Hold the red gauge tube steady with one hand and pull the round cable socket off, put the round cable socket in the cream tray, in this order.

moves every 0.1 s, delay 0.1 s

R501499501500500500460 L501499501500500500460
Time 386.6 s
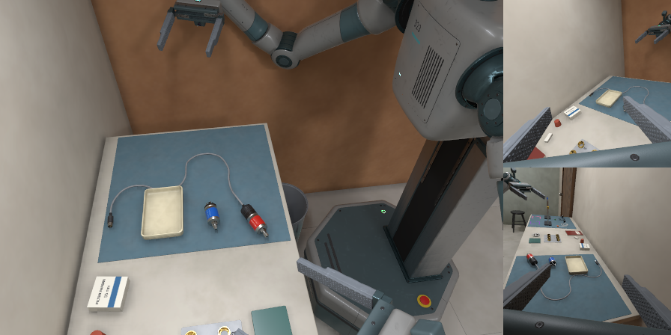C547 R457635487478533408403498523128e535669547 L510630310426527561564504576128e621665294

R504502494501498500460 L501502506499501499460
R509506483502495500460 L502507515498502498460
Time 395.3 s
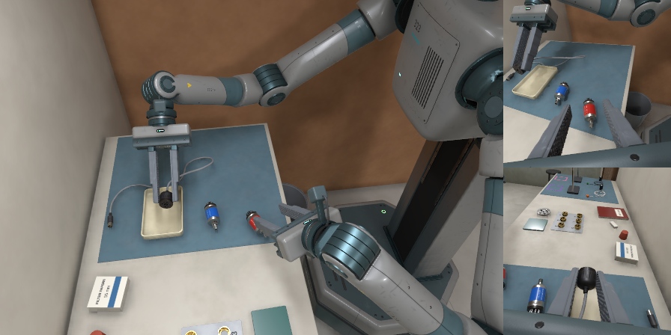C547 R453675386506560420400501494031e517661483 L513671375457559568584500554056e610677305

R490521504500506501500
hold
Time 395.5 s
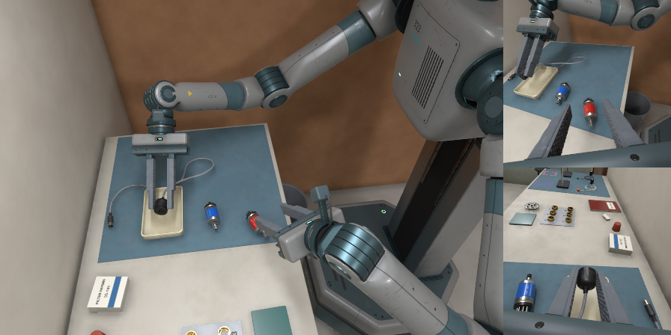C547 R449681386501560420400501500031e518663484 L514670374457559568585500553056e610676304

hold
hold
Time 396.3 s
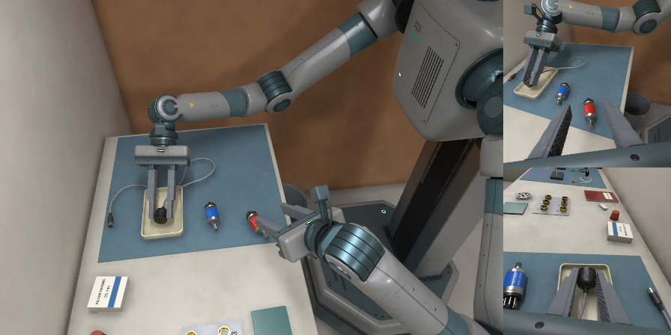C547 R447691387498560420400500502031e521666483 L513670374457559569585500553056e610676304

hold
hold
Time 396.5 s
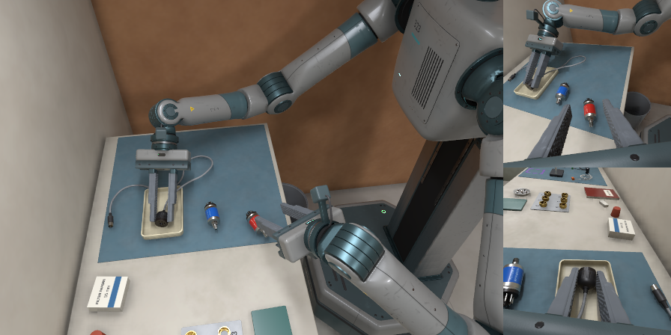C547 R447694387498560420400500502031e521667483 L513670374457559569585500553056e610676304

hold
hold
R501499501500500500517
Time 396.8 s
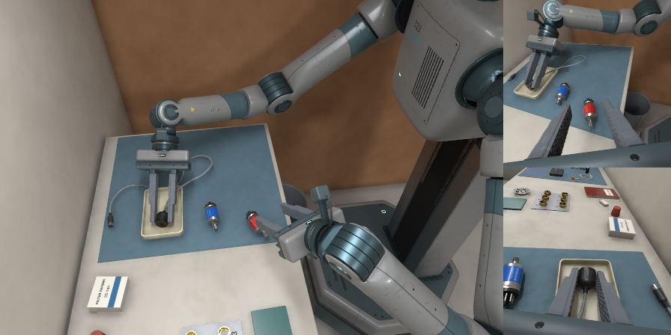C547 R448694387498560420400500502031e522667483 L514670374457559569585500553056e610676304

hold
hold
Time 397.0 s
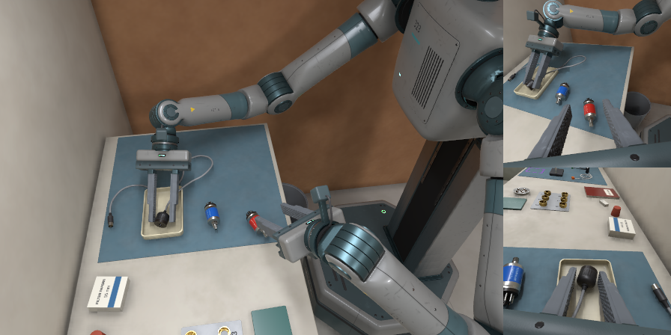C547 R448694387498560420400500502048e522667483 L514670374457559569585500553056e610676304

hold
R501493503
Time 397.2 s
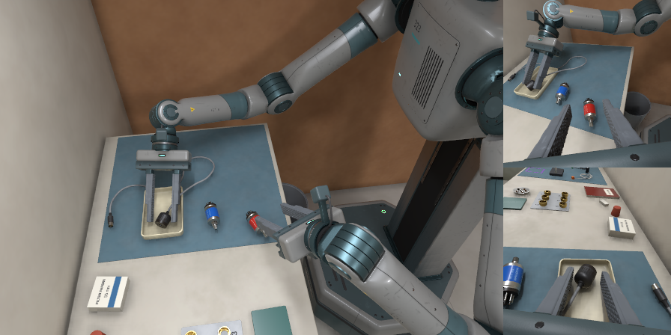C547 R448694387498560420400500502048e522667483 L514670374457559569585500553056e610676304

R501483506
R501471512
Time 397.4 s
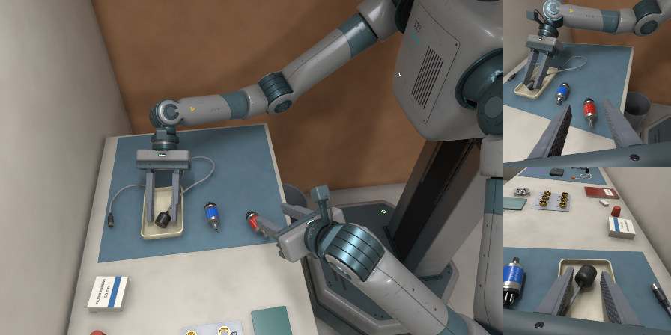C547 R448693387498560420400500502048e522667483 L514670374457559569585500553056e610676304

R501461518
R501456525
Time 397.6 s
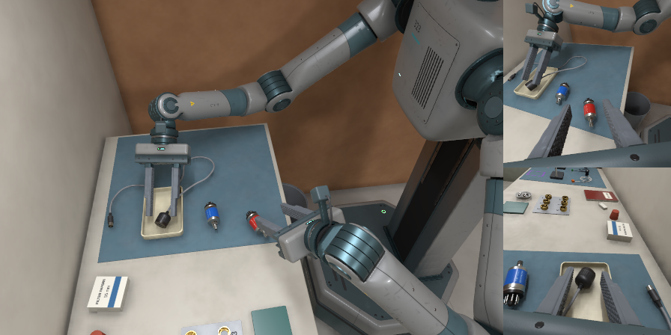C547 R448688389498560420400500502048e521667484 L514670374457559569585500553056e610676304

R502454529e491491517
R502458529
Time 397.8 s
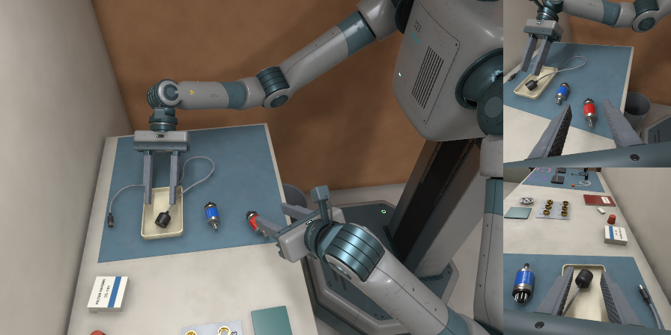C547 R447681393498560420400500503048e519666488 L514670374457559569585500553056e610676304

R502464526
R502474520
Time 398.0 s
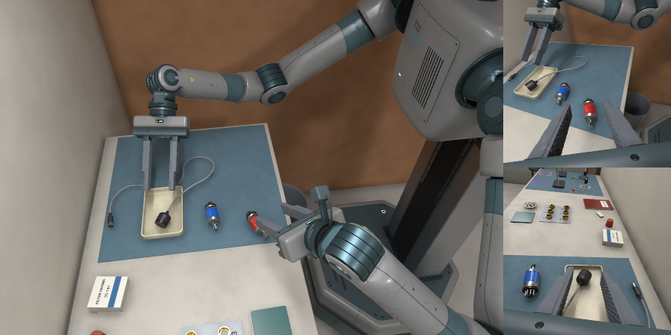C547 R448674398498560420400500503048e518665491 L514670374457559569585500553056e610676304

R501485513
hold
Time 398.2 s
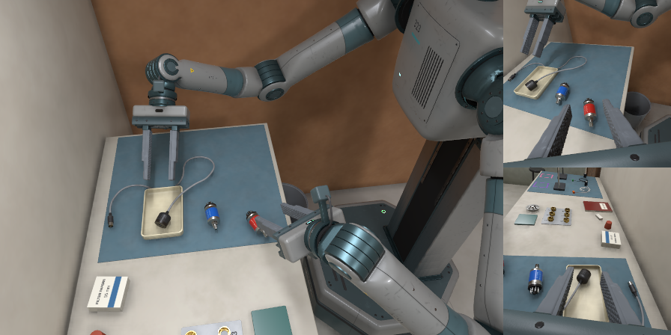C547 R448670401498560420400500503048e517663493 L514670374457559569585500553056e610676304

hold
hold
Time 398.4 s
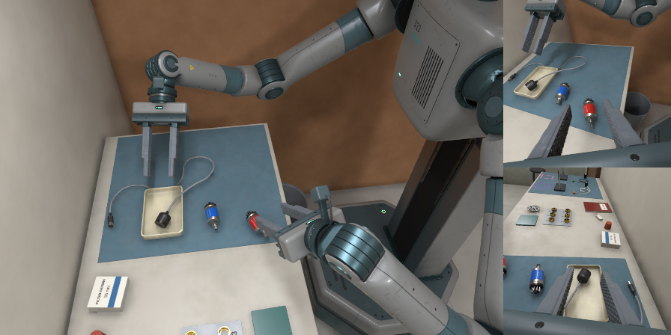C547 R448669402498560420400500502048e517663494 L514670374457559569585500553056e610676304

R501499501
hold
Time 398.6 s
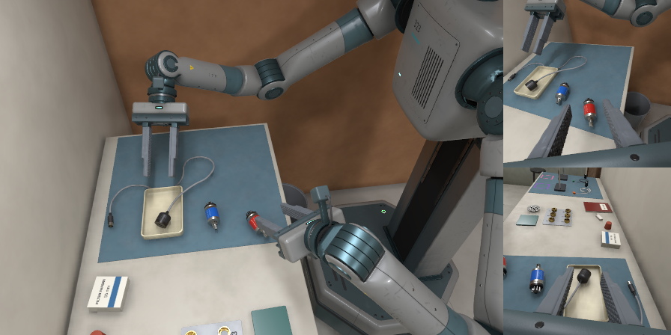C547 R448669402498560420400500502048e517663494 L514670374457559569585500553056e610676304

hold
hold
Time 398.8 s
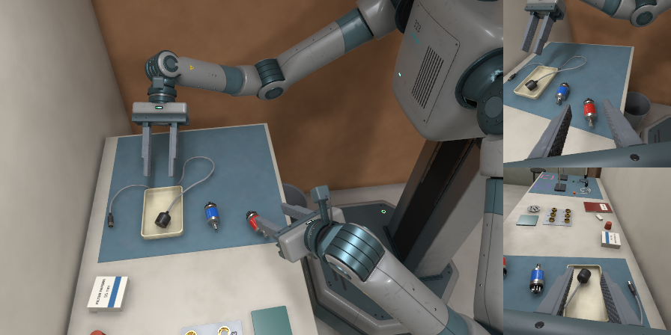C547 R448669402498560420400500502048e517663494 L514670374457559569585500553056e610676304

hold
hold
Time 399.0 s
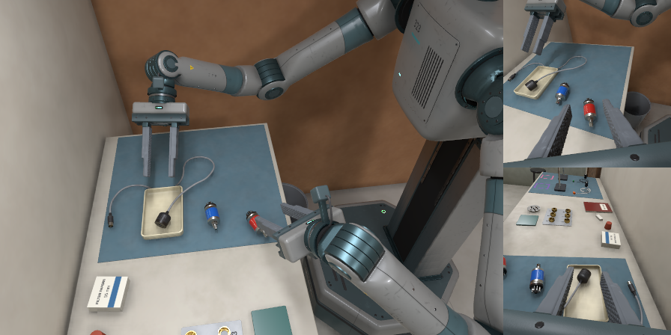C547 R448669402498560420400500502048e517663494 L514670374457559569585500553056e610676304

done
